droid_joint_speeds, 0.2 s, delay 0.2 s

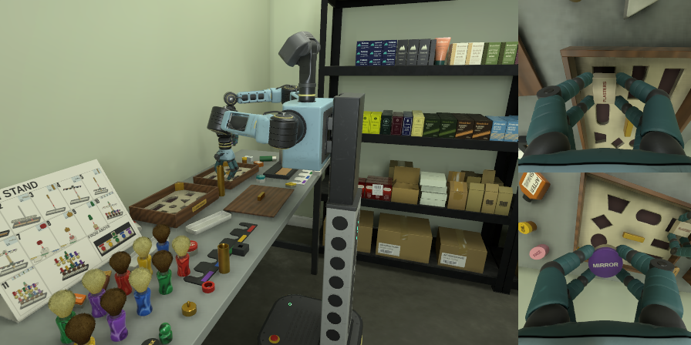R joints 111 54 -110 89 -78 87 110, 517 -304 174, 0 0 -100, -21 98 0, 27, tips 19 -21 131, 19 23 130, -19 23 130, -19 -21 130. L joints 95 -13 -112 60 -74 72 67, 460 -117 52, 0 0 -100, 100 -5 0, 26, tips 19 21 131, 19 -22 131, -19 -21 131, -19 21 131. Torso joints 701. Base. Camera -252 1261 553, 35 -89 -30, -93 -36 -1

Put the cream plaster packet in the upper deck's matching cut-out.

[-0.37, -0.16, -0.06, -0.33, -0.09, -0.34, -0.14, 0.89, 0.000, 0.000, 0.000, 0.000, 0.000, 0.000, 0.000, 0.000, 0.000, 0.000, 0.000, 0.000, -0.06, -0.02, -0.03, -0.04, -0.02, -0.04, -0.01, 0.90, 0.000, 0.005, 0.001, 0.000, -0.007, 0.002, 0.000, -0.009, 0.002, 0.000, 0.006, 0.002, 0.000, 0.000, 0.000, 0.00]
